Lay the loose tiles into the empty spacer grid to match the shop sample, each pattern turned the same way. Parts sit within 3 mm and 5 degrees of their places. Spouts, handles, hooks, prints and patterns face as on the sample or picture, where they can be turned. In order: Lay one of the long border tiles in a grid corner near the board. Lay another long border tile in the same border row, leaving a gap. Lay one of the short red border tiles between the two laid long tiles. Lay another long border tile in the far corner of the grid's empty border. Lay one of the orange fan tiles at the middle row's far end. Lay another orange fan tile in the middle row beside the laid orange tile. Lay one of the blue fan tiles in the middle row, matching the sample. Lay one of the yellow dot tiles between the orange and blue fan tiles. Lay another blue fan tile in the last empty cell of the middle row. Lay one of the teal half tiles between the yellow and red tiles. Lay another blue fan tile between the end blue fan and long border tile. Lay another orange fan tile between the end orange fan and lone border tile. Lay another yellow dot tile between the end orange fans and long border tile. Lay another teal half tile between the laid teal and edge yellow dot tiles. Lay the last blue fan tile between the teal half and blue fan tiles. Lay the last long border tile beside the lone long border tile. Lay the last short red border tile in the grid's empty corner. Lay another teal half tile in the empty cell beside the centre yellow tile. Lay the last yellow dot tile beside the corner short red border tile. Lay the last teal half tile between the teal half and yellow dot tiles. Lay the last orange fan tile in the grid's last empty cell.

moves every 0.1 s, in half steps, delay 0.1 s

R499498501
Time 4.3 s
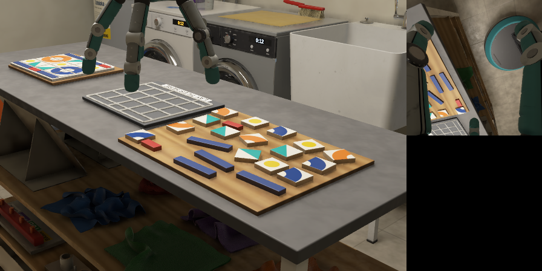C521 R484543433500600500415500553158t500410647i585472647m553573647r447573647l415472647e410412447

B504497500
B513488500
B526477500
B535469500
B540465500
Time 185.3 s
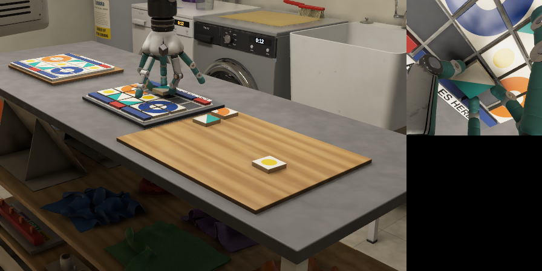C521 R474599598500600500435500576050t500467647i601467638m520527646r480527647l398467638e441461536

R500508497m501501500
R500504497t500499500r499501500
Rm501501500r499501500
Rt500497500i505498497m502503500r498503500l496498497
Ri506498496m501502500r498502500l494498496
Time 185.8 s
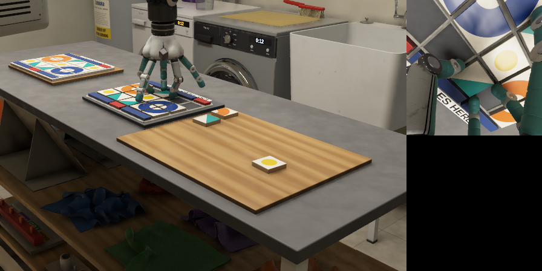C521 R474601598500600500435500576053t500465647i601467638m521528646r479528647l398467638e441463537

Ri507497494l492497494
R500496497i506498495l494498495
R500484497l496499496
R501472496i503499497
R507470485i502500499l497499497
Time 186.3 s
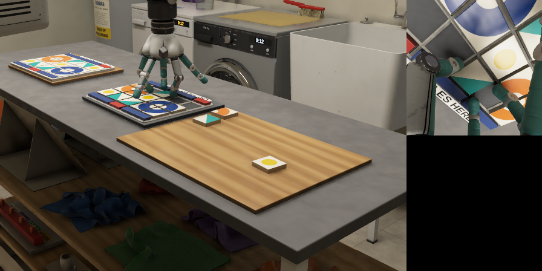C521 R474599598500600501435500576058t500463647i611464631m521530646r478530647l391465632e441462536

R514476469l498499498
R526482449500502500500i502500499
R535484432l497499497
R543488416499502501500l496499496
R549490404
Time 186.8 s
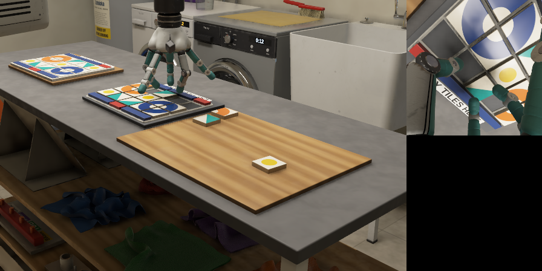C521 R480594587500600501436500576058t500463647i613464629m521530646r478530647l391465633e444454531

R552492399500502500500i501499499l497499498
R553494397i501499499
R552498399500502500500l496499496
R552498399l497499497
R552500399l498499498
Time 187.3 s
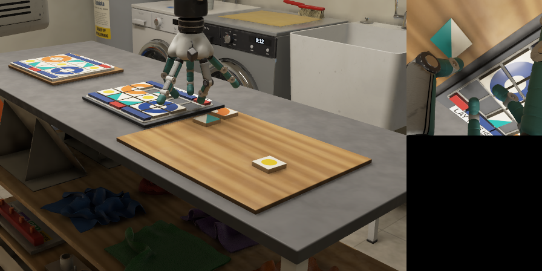C521 R494593560500600501437499578058t500463647i613463629m521530646r478530647l388464630e453446519

R552498399499502499500
R549500399
R549498399
R550498400500502500500
R552498401
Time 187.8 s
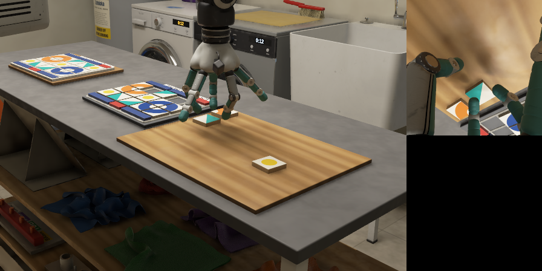C521 R508593534500600501438499578058t500463647i613463629m521530646r478530647l387463629e463443505

R550500400
R549502399497502500500
R549504399
R549506401499502499500
R548506409
